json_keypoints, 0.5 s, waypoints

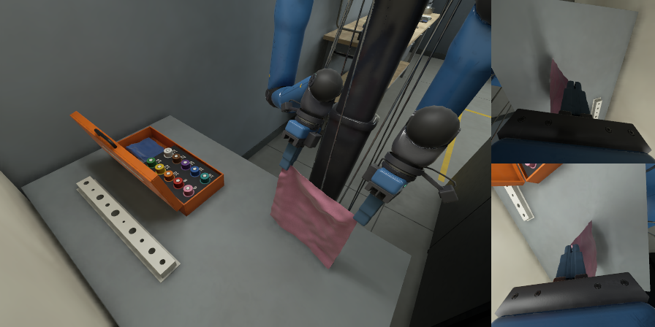R 323 -35 254, 39 -7 -92, -90 17 -39, 2. L 367 189 264, 39 -8 -92, 90 -18 39, 1. Base. Camera 774 164 701, -58 -44 -69, -63 77 4
{"right": {"points": [276.7, -26.3, 363.8, 332.9, -37.0, 257.8, 313.3, -33.2, 249.3]}, "left": {"points": [320.9, 198.4, 374.3, 376.7, 187.3, 268.2, 357.5, 191.1, 259.8]}, "base": [0.0, 0.0, 0.000]}

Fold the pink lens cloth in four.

{"right": {"points": [268.1, -27.5, 361.9, 322.6, -38.9, 255.1, 304.5, -35.2, 247.4]}, "left": {"points": [314.5, 196.5, 372.3, 369.6, 185.0, 265.9, 351.6, 188.7, 258.0]}, "base": [0.0, 0.1, 0.000]}
